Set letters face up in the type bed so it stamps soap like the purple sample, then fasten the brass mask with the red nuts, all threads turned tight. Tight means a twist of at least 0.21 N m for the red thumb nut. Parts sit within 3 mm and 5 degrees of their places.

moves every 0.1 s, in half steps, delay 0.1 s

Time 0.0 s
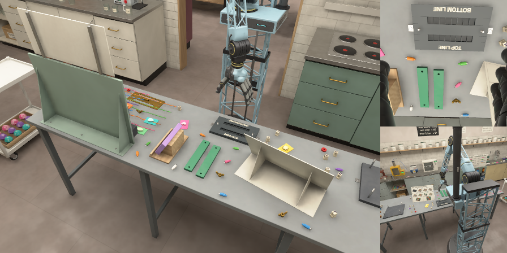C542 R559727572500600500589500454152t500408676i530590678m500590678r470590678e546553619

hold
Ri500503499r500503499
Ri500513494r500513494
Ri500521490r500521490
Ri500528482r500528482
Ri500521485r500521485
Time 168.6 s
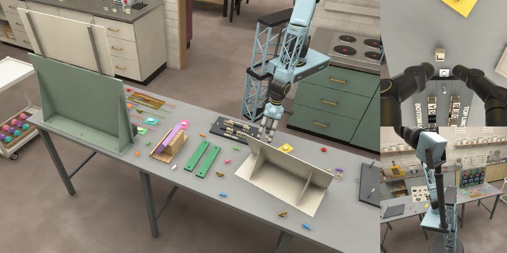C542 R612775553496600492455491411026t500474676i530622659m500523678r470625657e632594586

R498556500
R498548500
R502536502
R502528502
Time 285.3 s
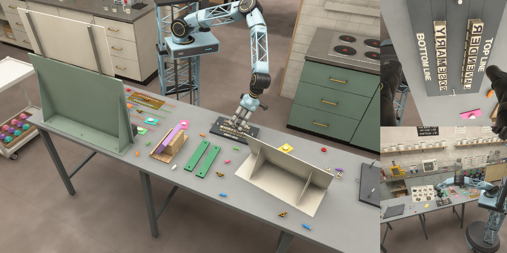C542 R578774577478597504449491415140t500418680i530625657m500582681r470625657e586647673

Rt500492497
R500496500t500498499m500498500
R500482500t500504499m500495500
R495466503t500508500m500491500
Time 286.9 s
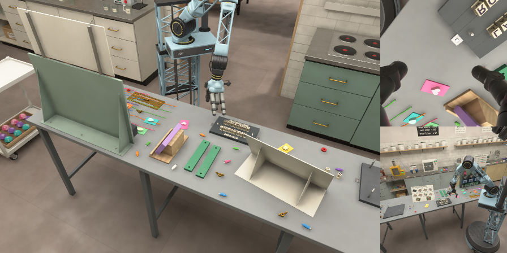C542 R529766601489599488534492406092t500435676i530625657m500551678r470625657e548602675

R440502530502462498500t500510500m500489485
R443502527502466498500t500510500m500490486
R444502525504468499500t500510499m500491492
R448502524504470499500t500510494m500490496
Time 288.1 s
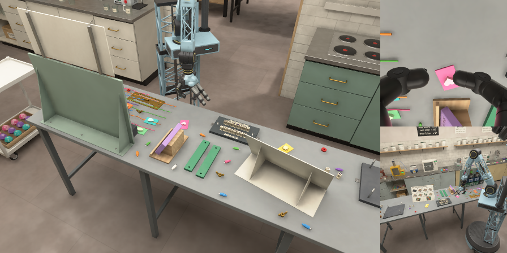C542 R495767618501599488590494456030t500469657i530625657m500523660r470625657e496589665

R445504527504466501500t500502500i500499501m500497499r500499501
R445504527504466499500i500500499m500500499r500501500
R443502527504466499500
R438502530502462500500t500502500m500501501
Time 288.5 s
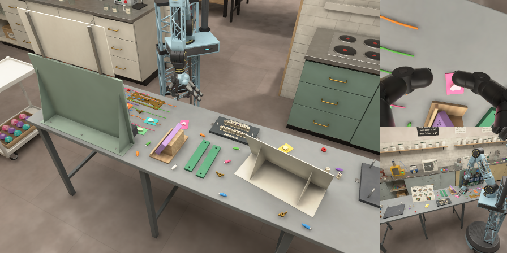C542 R483768624504599491598495480024t500473658i530625657m500521660r470625657e480589666

R438504532502460500500i500504496m500501501
R432504533504458501500i500505496
R425504533504456501500
R423504537504452501500
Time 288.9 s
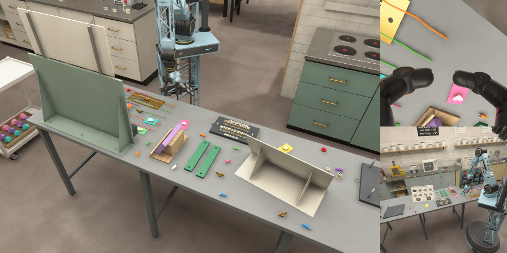C542 R469769630506600494599495510024t500475658i530621660m500522660r470624658e465589669

R418504540503448503500i500501499
R411504543503444503500r500501499e439504526
R407506546503440503500
R400510548503438505500
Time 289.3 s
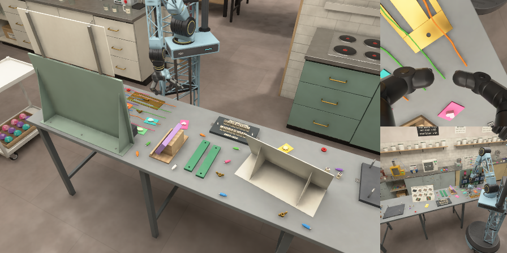C542 R452770639506600499588495548024t500475658i530625657m500522660r470624658e450590674

R391516552503436505500
R393524553501444504500
R408536548501462504500e426530521
R434542533502480502500e433536506
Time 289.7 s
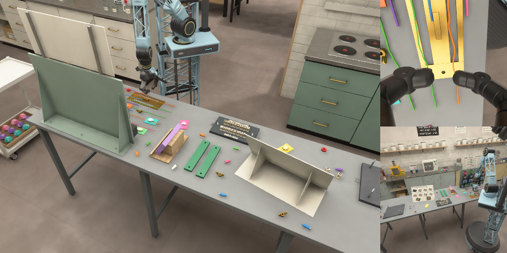C542 R429773650503600502557496582024t500475658i530625657m500522660r470623658e433593682

R464542515502492502500e459534483
R489534506
R500518500
hold
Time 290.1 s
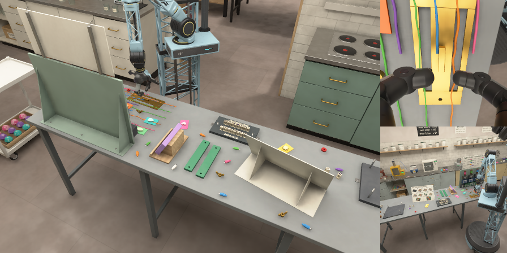C542 R419782655503600503549496587024t500475658i530625657m500522660r470623658e422600681

hold
hold
hold
hold
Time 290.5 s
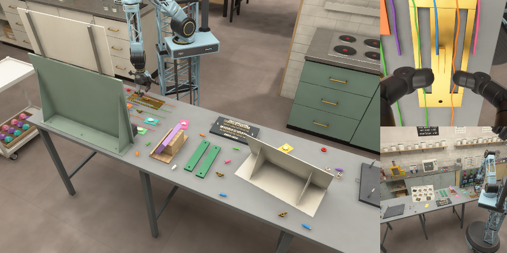C542 R419782655502600503549496587024t500475658i530625657m500522660r470623658e423600680

R502500500
hold
hold
hold
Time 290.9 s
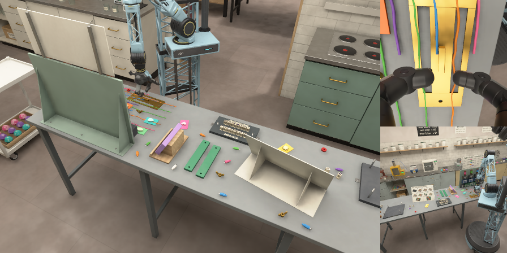C542 R420782655502600503549496587024t500475658i530625657m500522660r470623658e423600679

R502520498500498500500
R507540497500496500500
R505548497
R500542500
R500534502
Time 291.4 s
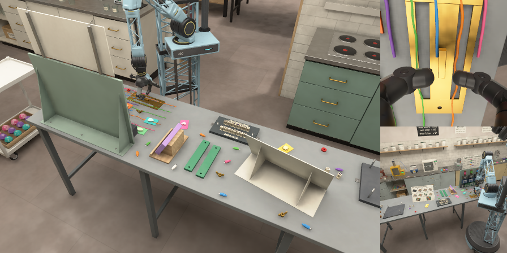C542 R420789654502600503548496588024t500475658i530625657m500522660r470623658e423606671

R500528500
R500520500
R502512500
hold
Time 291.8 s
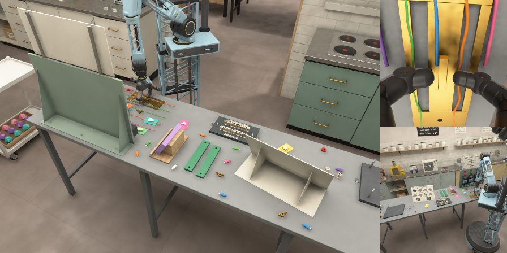C542 R420796654502600503548496588024t500475658i530625657m500522660r470623658e423611664

R500502500
hold
hold
R502504500t500501500m500498500
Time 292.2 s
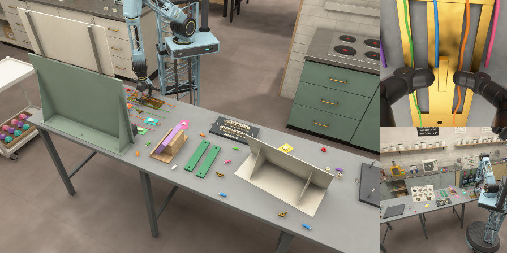C542 R420796654502600503548496588023t500476658i530625657m500522660r470623658e424612662

R502508500t500504500m500495500
R502510502m500495500
Rm500495500
Rt500503501m500495500
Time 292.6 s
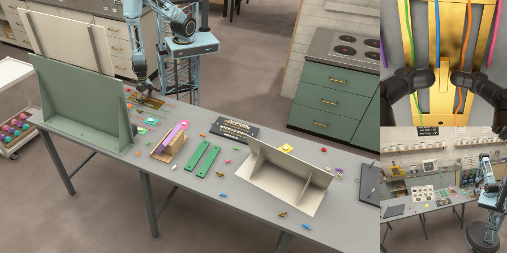C542 R420797654501600503548497588018t500477657i530625657m500518660r470623658e424612662

hold
R503508505t500503501m500496500
Rt500504501m500501500
hold
Rt500504501
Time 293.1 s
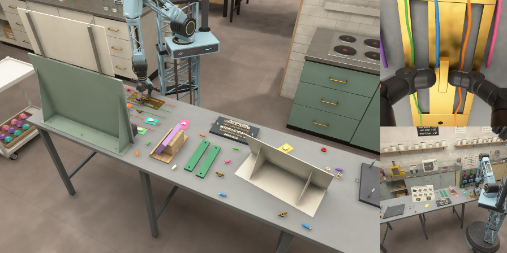C542 R420796654501600502548497588013t500479657i530625657m500515660r470623658e425612661

hold
Rt500503502
Rt500498502
Rt500503499i500497502m500492497r500499500
Rt500507496i500494505m500484491r500496503
